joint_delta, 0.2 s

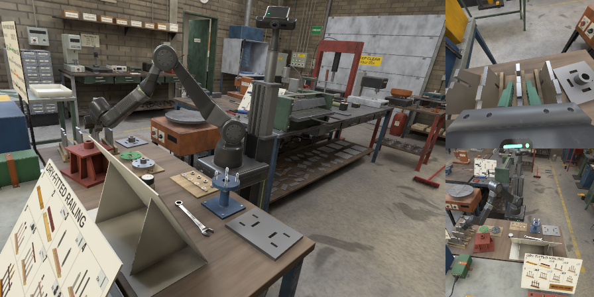R joints 30 53 79 -67 45 -68, 545 -484 108, -4 -73 -68, -100 6 0, 26. Torso joints 465. Base. Camera 911 882 548, -63 -69 -35, -76 65 9

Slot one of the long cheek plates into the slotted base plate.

R502505499495496504500 B500500500
